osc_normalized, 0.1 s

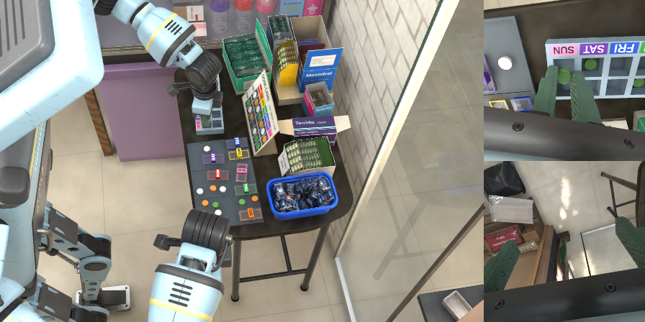R 400 -164 949, 0 0 -100, 0 100 0, 110. L 405 370 751, 0 0 -100, 23 97 0, 16. Base. Camera 415 -580 2066, 5 52 -85, 100 -6 2

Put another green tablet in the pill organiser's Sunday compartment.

[0.000, 0.000, 0.000, 0.000, 0.000, 0.000, -1.00, -0.007, 0.001, -0.038, 0.000, 0.000, 0.000, 0.76, 0.000, 0.000, 0.000]
